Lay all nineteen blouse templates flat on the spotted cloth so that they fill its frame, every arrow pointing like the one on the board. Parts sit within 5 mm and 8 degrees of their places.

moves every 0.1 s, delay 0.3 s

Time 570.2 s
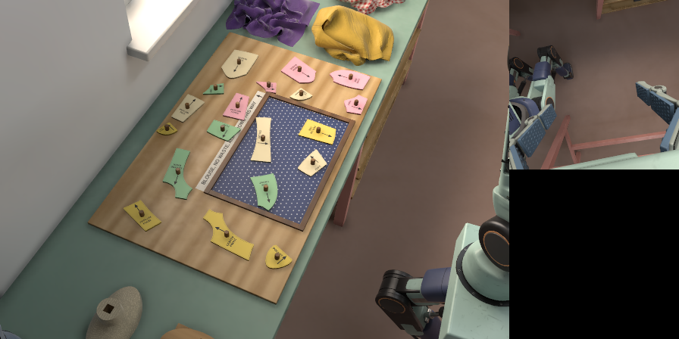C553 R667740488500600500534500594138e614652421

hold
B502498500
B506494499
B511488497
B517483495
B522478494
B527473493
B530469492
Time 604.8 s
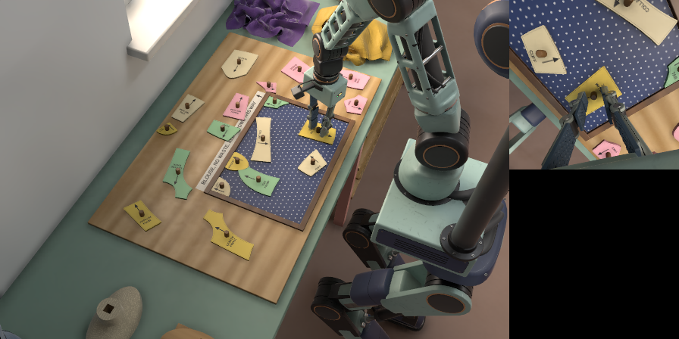C553 R546795508500600500430500571028e565653461

hold
hold
R499494498500503500500
R498485495500507500500
R496480487500518500500
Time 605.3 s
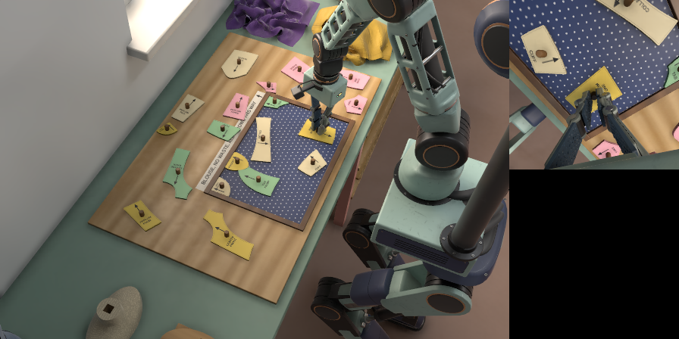C553 R546795508500600500430500571011e565653461

R491482476500534500500
R488488467500545500500e509494472
R486495463500552500500e504497472
R486499462499555500500e501500474
R486500462499555500500
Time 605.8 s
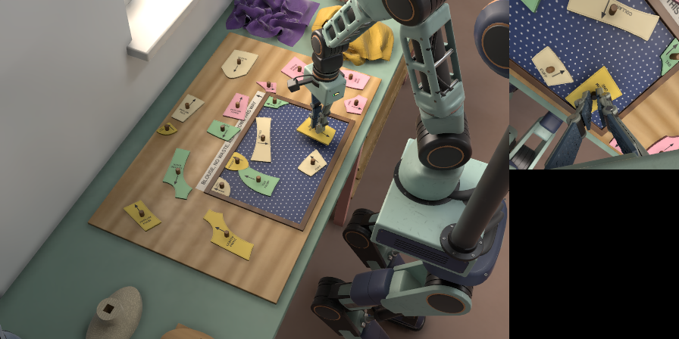C553 R543788500499600501461499592011e572649450

R486500461499555500500
R486500462499555500500
R486500463499555500500e497507464
R486500462500556501500e497511457
R485500461500556501500
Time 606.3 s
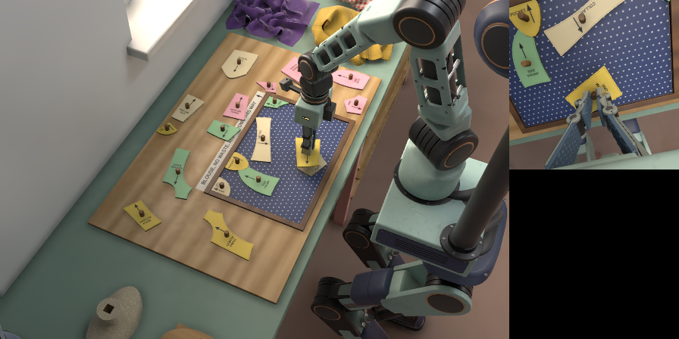C553 R535787479500600501559499581011e572650435

R486500462499555500500
R486502463499554500500
R486505463500554501500
R489509469500546501500e498526457
R493512478499533500500
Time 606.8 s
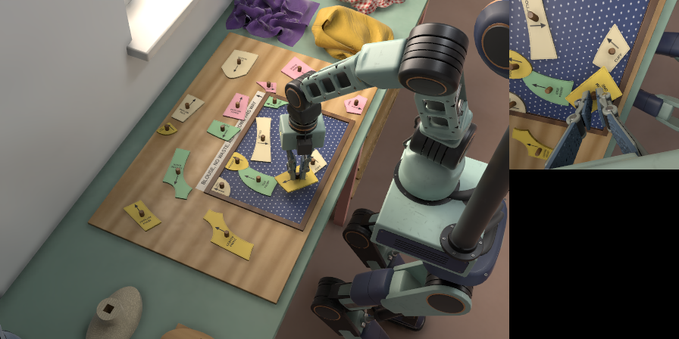C553 R528787459501600500599499489011e570658409

R495511487499520500500
R498508495
R500505500
R501503501500500500500
hold
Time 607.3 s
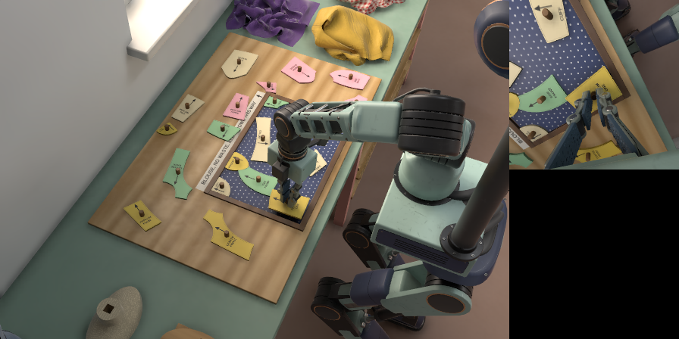C553 R523792446501600500573500432011e568668394

R500500500
hold
hold
R500504500
R500507500
R500506500
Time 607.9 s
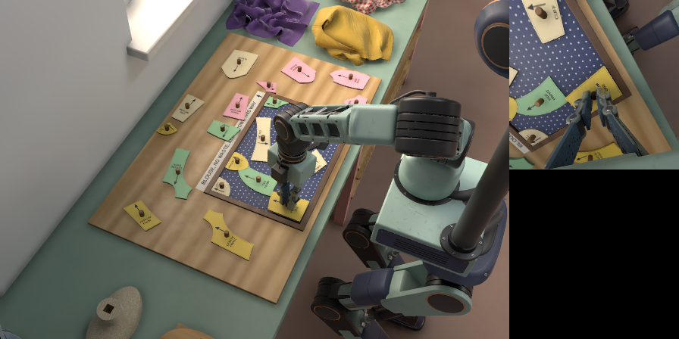C553 R523793446500600500573500431011e568668394

R501502499
hold
hold
hold
R500500500500500500517
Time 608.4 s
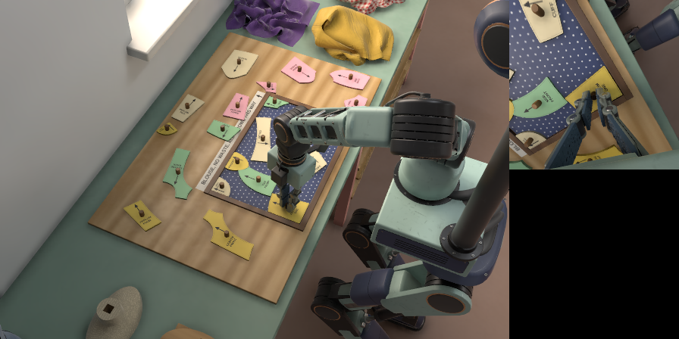C553 R524796446500600500573500431011e566669394

hold
hold
hold
hold
hold
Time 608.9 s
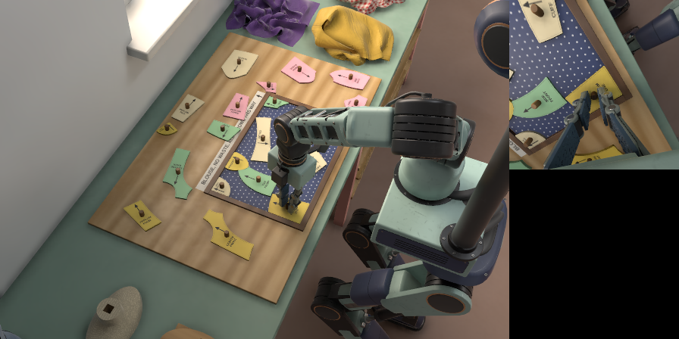C553 R524796446500600500573500431027e566669394

R500495500
R499486500
R494481497500495500500
R486483492500488500500
R473489486500479500500
R460495479500470500500e488505500
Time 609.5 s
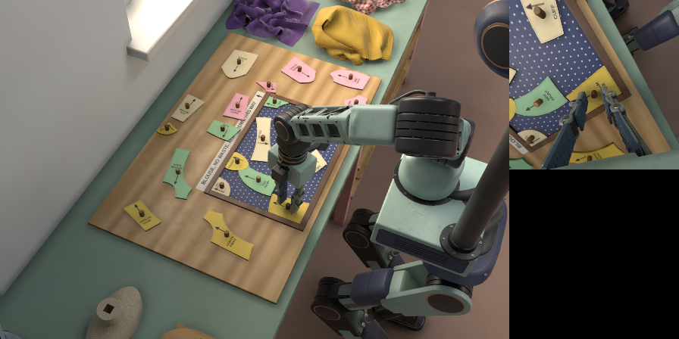C553 R523792446500600500573500432028e570667395

R451499474500462500500e480510500
R446501471500457500500
R450502473500460500500
R458504477499467500500
R472508485499478501500
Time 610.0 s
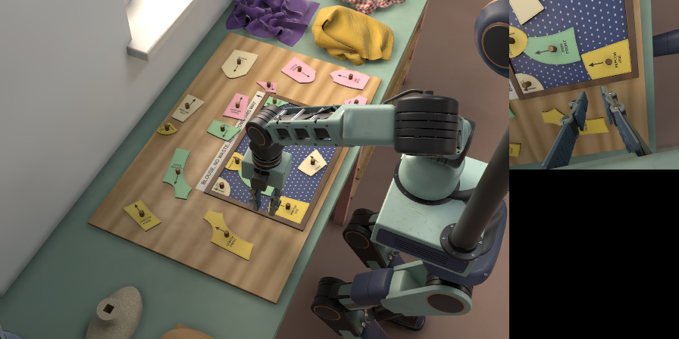C553 R504788435501600501598499479028e563670395

R484510492499488501500
R493509496499495501500
hold
hold
hold
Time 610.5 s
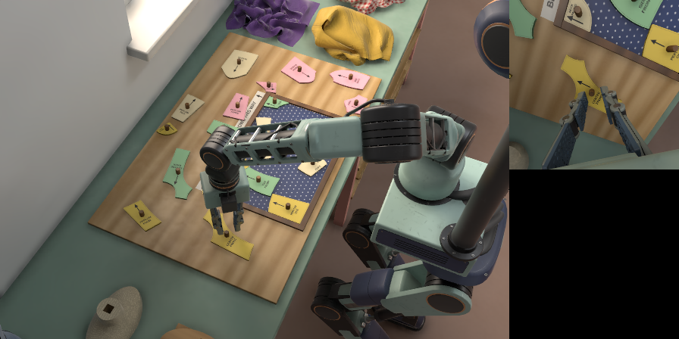C553 R487791426501600500597499525028e554675397

hold
R501506500
R501511500
R500510500
R499506500e498505496
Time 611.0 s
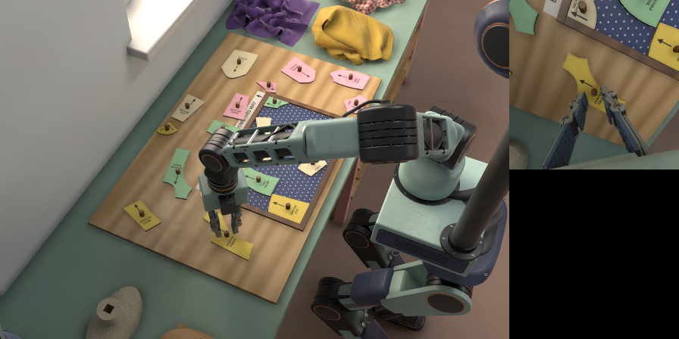C553 R486792426500600500597500525028e554675397

hold
hold
hold
R500500500500500500472
hold
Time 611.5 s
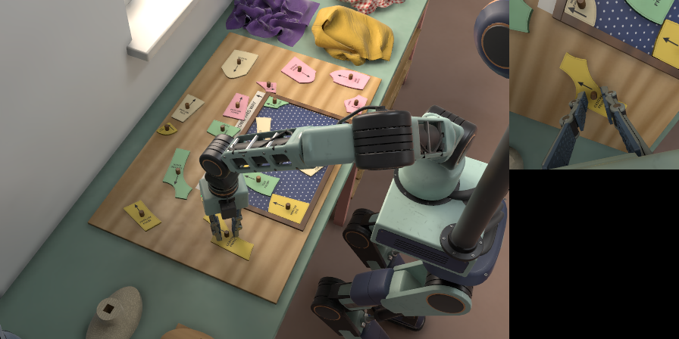C553 R487796426500600500597500525028e553677396

hold
hold
hold
hold
R500498501
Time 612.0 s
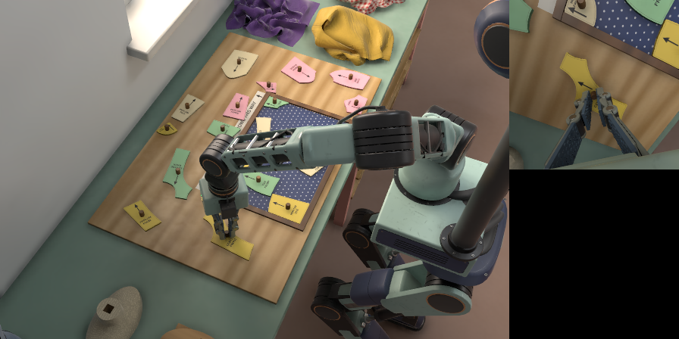C553 R487796426500600500597500525011e553677396

R501490504
R503481510500499500500
R508480524500498500500
R513485540500497500500
R516492552500497499500e496487524
R518497557500496499500e491491525
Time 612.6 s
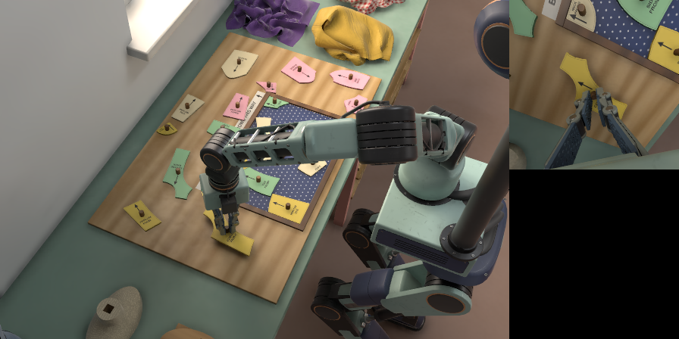C553 R487790429500600500597500526011e555672399

R515503548500496500500e489495521
R510508535e490499516
R505511518
R502512507
R501510501
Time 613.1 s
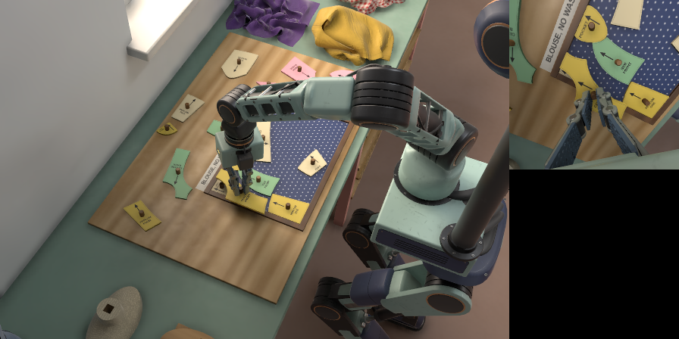C553 R496788455500600499595500532011e551668412

R500507500
R500503500
R500502500500499500500
hold
hold
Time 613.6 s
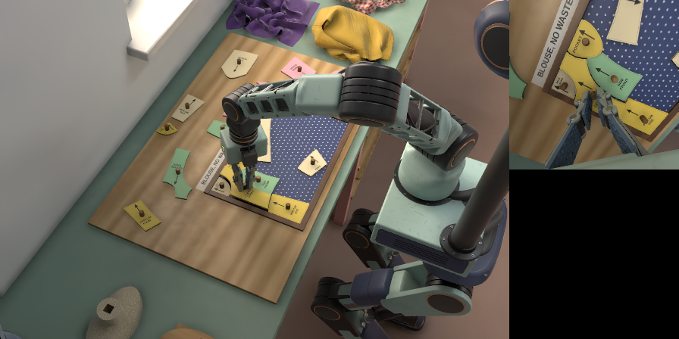C553 R497793459500600500595500532011e548670413

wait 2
R499501499
R499503499
R500505500
R500504500
R500502500
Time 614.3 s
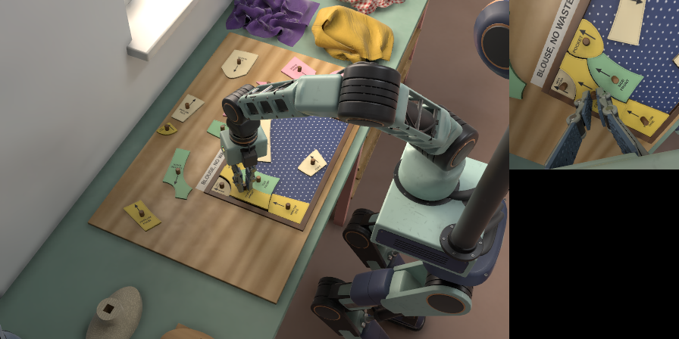C553 R496794458500600500594500533011e548670413

hold
hold
R500500500500501500517
hold
R500500500500500500500
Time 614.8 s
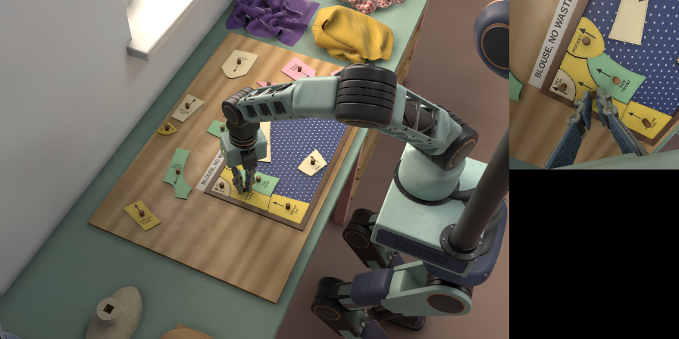C553 R497796458500600500594500533011e547670413

hold
hold
hold
R499495502
R498485505500499500500
R495480515
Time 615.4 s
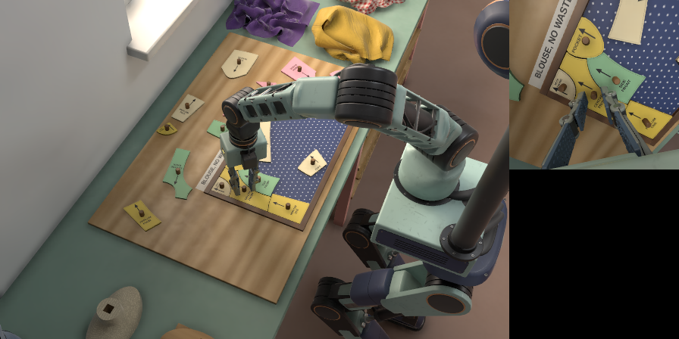C553 R497796458500600500595500533028e547671413

R492483529500498500500
R487489545500497500500
R483495556500497500500e472513529
R481500563500497500500e467519534
R481501565500497500500
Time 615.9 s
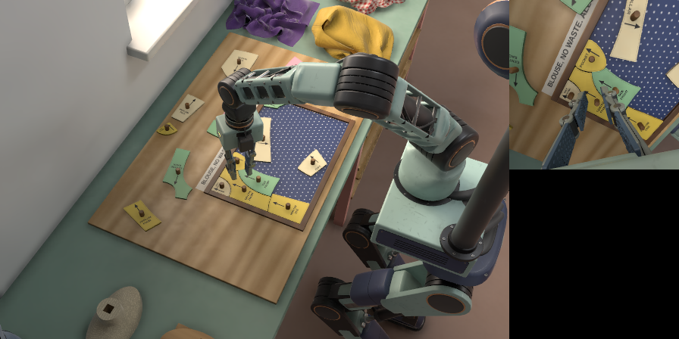C553 R493787471500600500593500535028e545669420

R483502560501497500500
R485504549501497501500
R489508535
R494510520500499501500
R497508508
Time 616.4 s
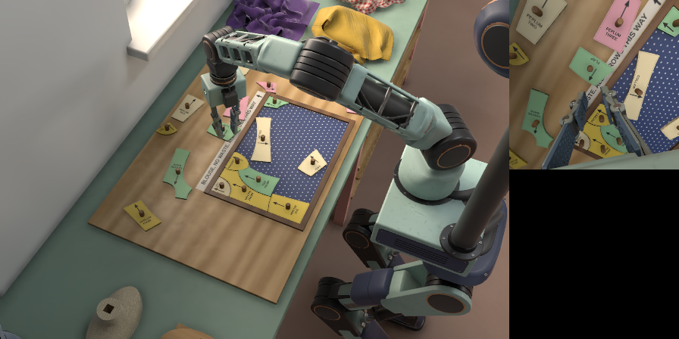C553 R483788503501600500591499541028e530680440

R499504502
R500501500501500500500
hold
hold
R500506500
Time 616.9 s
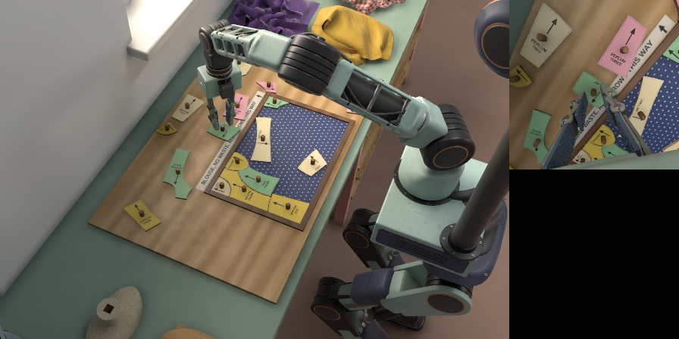C553 R482792509500600499591500542028e527683445

R500511500
R500510500
R500506499
hold
R500501500
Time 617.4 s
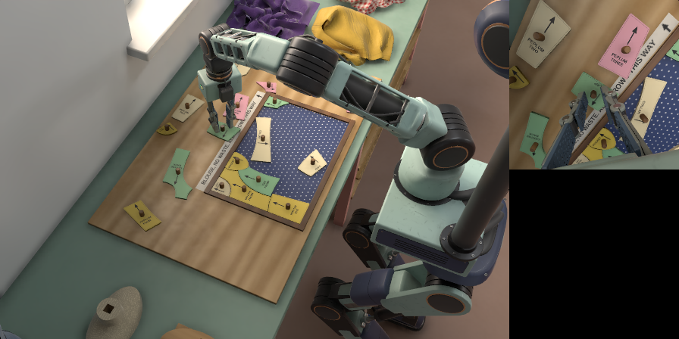C553 R482795509500600500591500542028e526684445

hold
hold
R500500500500500500472
hold
hold
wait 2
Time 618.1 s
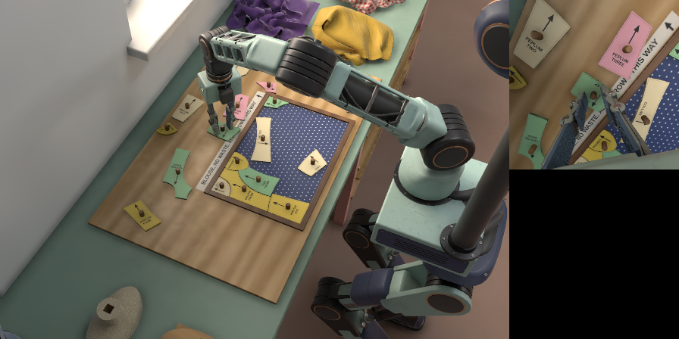C553 R482796509500600500591500542023e526685445

hold
R502494500500501500500e501499496
R506485500500504500500
R519480499500511500500
R536481501500522500500
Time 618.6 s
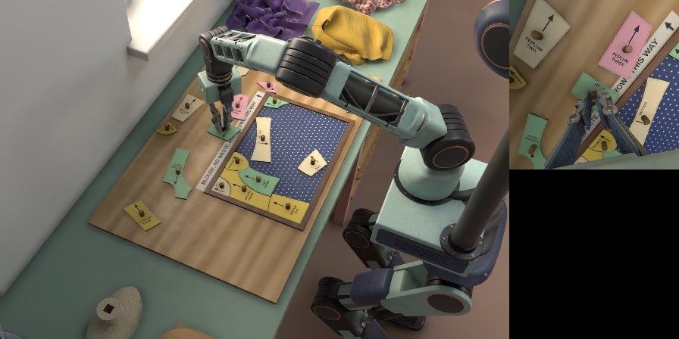C553 R482795509500600500591500542011e526685445

R551487501500531500500
R562494500499537499500e516482487
R566499500499540499500e513486488
R568501501500541499500e512488490
R569500501500541499500e511490493
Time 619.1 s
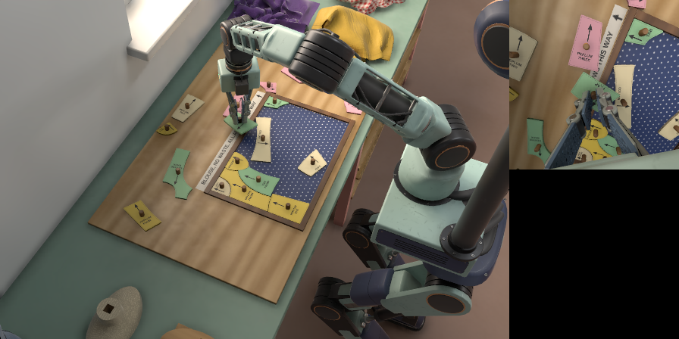C553 R500787509499600500600501505011e535674439

R569500501500541499500e509492497
R567502501500540498500e505496501
R563506501499538498500e499499506
R552509501500531499500e496503511
R536511501500521499500
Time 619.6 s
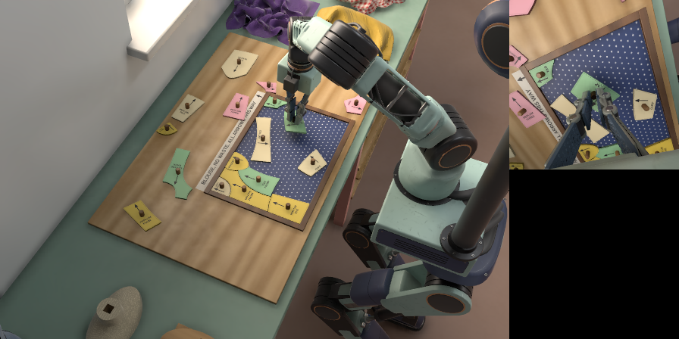C553 R537787509499600500575501433011e541668437

R520511500500512499500
R507508501
R501505501
R500503500
hold
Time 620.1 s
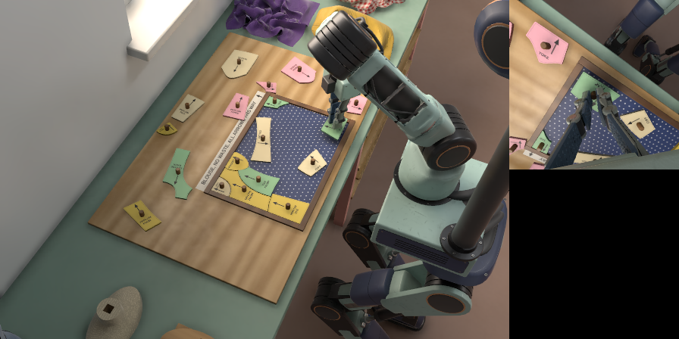C553 R558792509500600499540499408011e539669443

R500500500
hold
hold
hold
R500504500
R501508500
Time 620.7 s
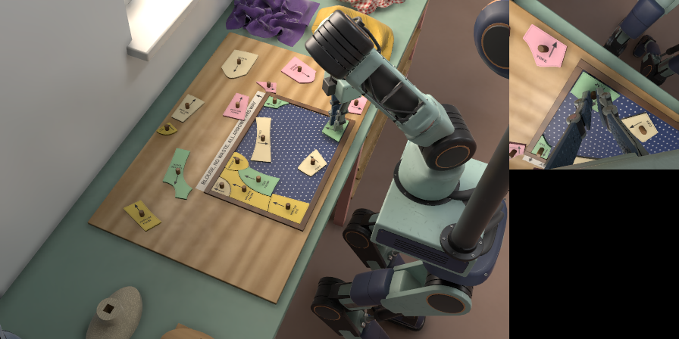C553 R558793509500600499540499408011e539669443

R502506501
R502502500
hold
R500500500
hold
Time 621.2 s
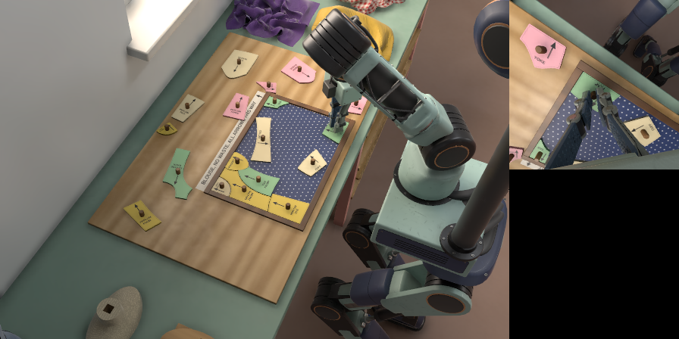C553 R558796509500600499540499408011e538670445

hold
R500500500500500500517
hold
hold
hold
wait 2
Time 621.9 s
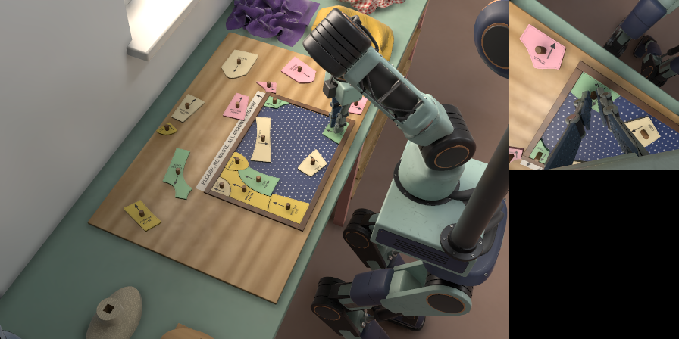C553 R558796509500600499540499408022e538670445

R500495500
R500485500
R497481495
R492483487
R484489473e508498461
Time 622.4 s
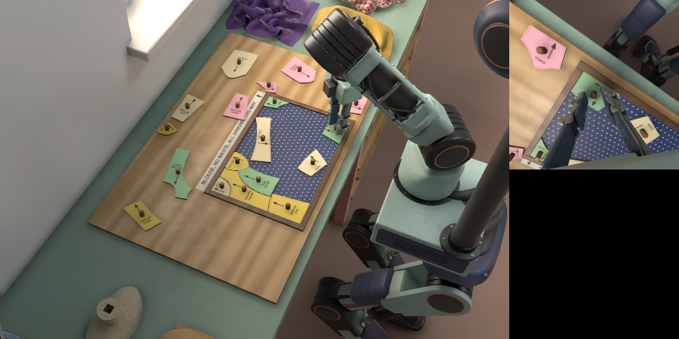C553 R558793509500600499540500408028e540669443

R475495458500499500500e510503447
R470501449
R470505449500499500500
R476508460
R485511477
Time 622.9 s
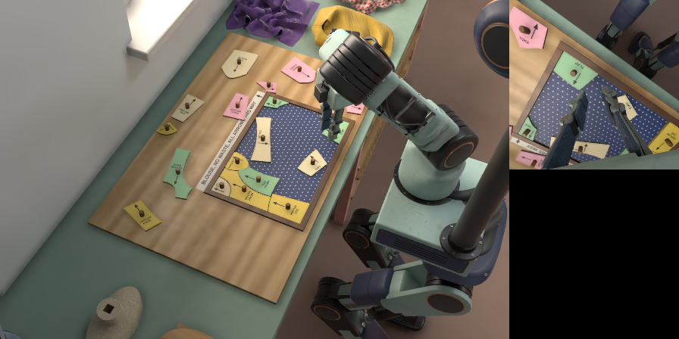C553 R548788492500600500541500409028e546668420

R493510490499500500500
hold
hold
R500500500
hold
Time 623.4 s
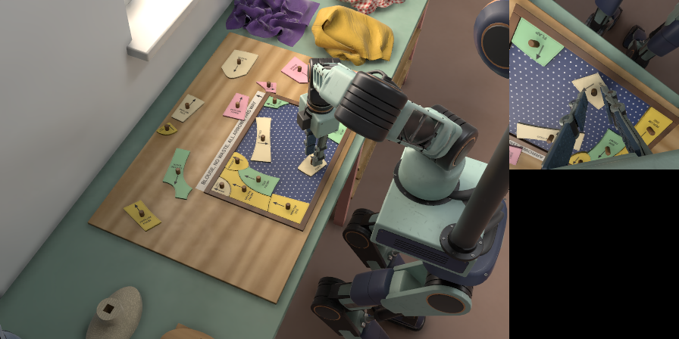C553 R541792480501600500542500409028e548671409

R500503500
R500508500
R500510500
R500508500
R500505501
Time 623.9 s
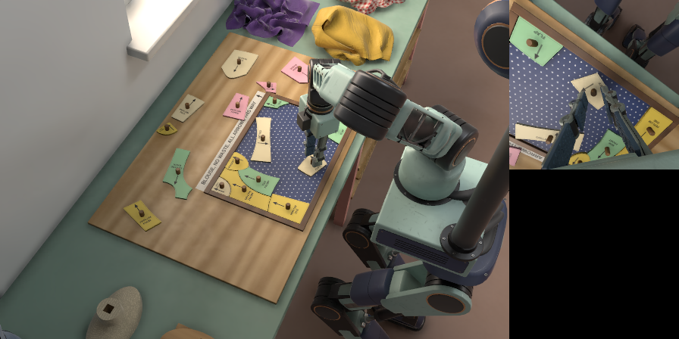C553 R541793480500600500542500409028e547672410

hold
R500500500
hold
hold
R500500499500500500472
hold
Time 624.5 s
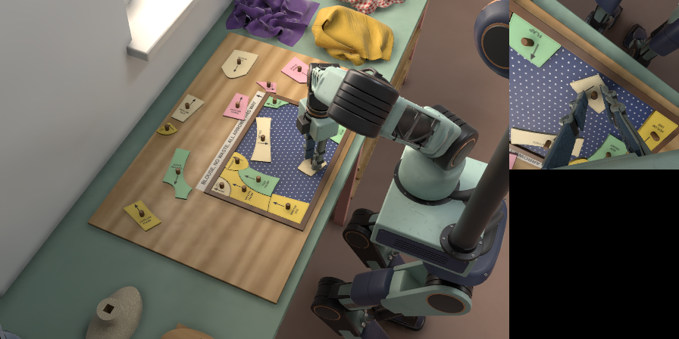C553 R541796480500600500542500409028e546672411

R500500500
hold
hold
hold
R502494502500498500500
R504485505500496500500
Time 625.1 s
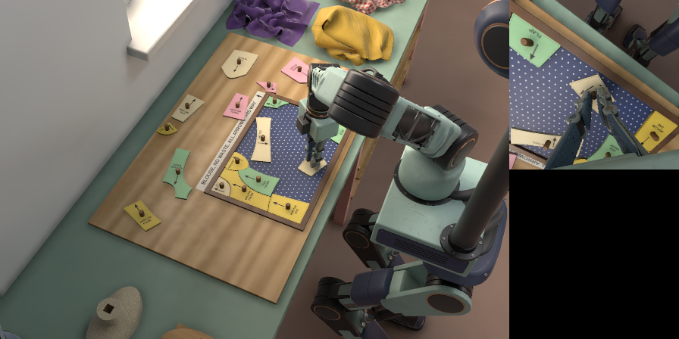C553 R541796480500600500542500409011e546672411

R509482513500489500500
R518488525500478500500e504485526
R521497529500475500500e499485536
R517506523500480500500e496489535
R510510514501487499500e495496524
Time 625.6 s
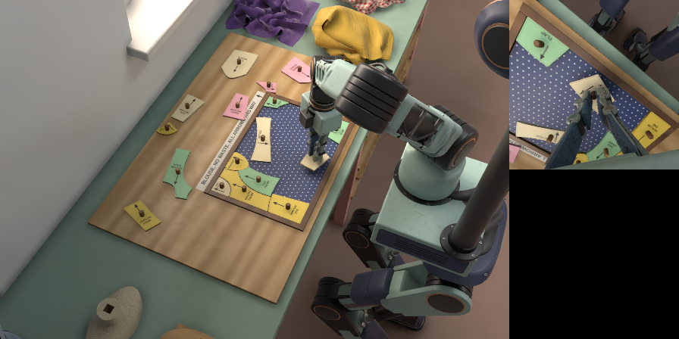C553 R544790484500600500553500415011e549667416

R504509506
R501505501
R500503499
hold
hold
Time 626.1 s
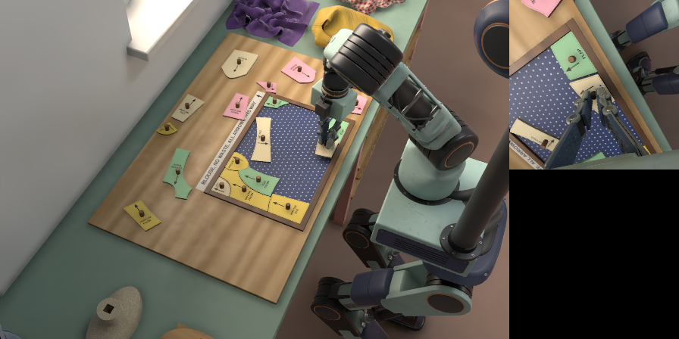C553 R550793493500600500574500432011e547664428

R500500500
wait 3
R499501500500499500500
R499504500
R500506500
R502504501
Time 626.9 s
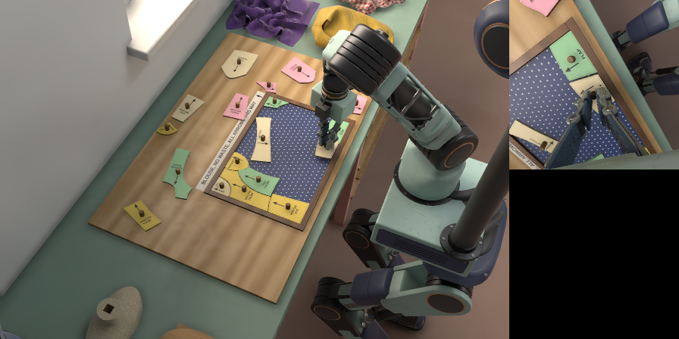C553 R550794493500600500574500433011e547664428

R502502501
hold
R501500500
hold
hold
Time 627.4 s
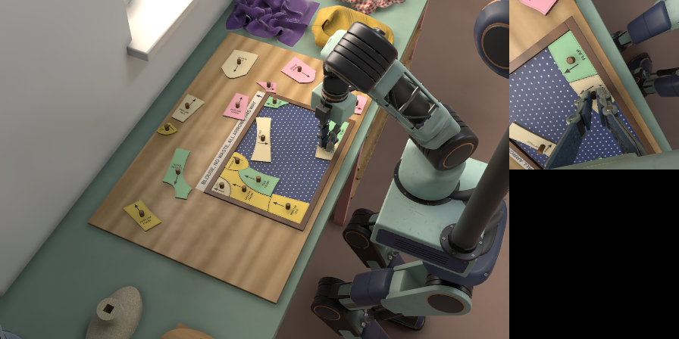C553 R550796493500600500574500433011e546665430

R500500500500500500517
hold
hold
hold
R500498500
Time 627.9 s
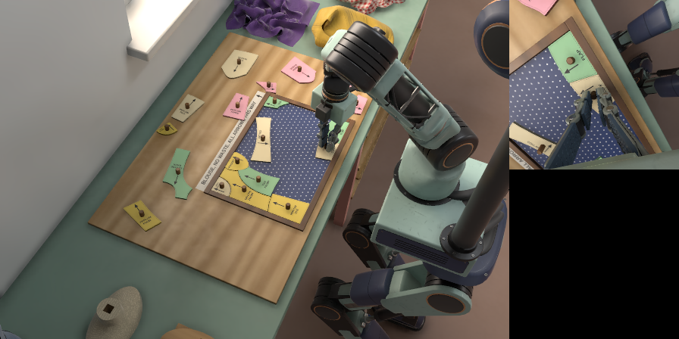C553 R551796493500600500574500433021e546665430

R500490500
R499482500
R498481500
R495485501
R483492503
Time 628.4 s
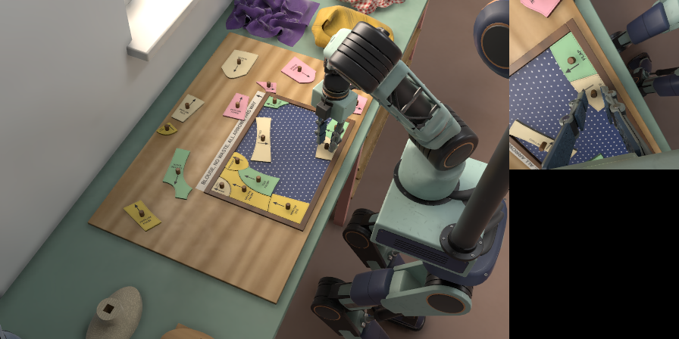C553 R551791493500600500574500433028e549663427

R469498505500501500500
R453501508500502500500e477519497
R442500510500502500500e472524498
R438500510500502500500e473524501
R441501510500502501500e476523505
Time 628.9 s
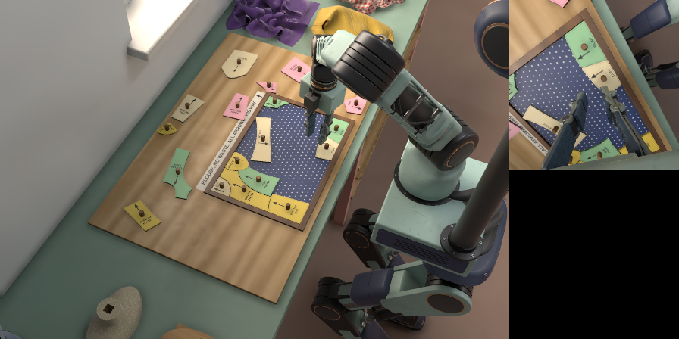C553 R538787495500600500573500432028e545667424

R454504508500502501500
R468506505
R483508503
R494510501
R499507500
